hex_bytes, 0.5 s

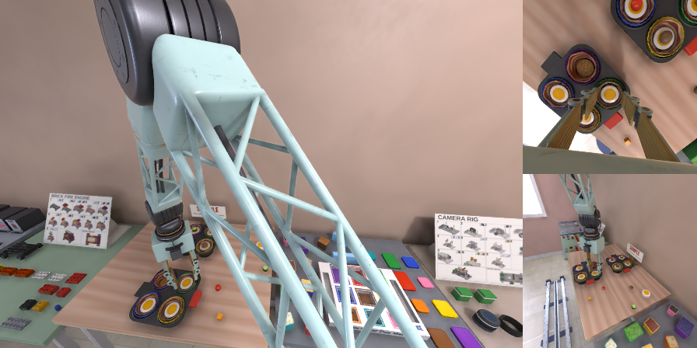R -304 674 446, 0 100 0, 88 0 48, 62. Base. Camera 1597, 0 44 90, 100 0 0

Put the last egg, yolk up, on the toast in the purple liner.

8108E0793800800800A65800800800
